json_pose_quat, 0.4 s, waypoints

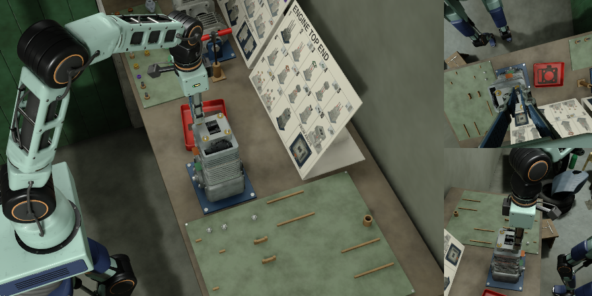R 440 172 264, 1 -1 -100, -3 100 -1, 12. Base. Camera 258 -830 1469, 14 58 -80, 95 -31 -7
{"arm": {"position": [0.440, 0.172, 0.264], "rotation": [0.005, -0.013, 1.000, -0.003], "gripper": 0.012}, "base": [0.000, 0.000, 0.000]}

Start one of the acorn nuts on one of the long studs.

{"arm": {"position": [0.441, 0.172, 0.254], "gripper": 0.000}}
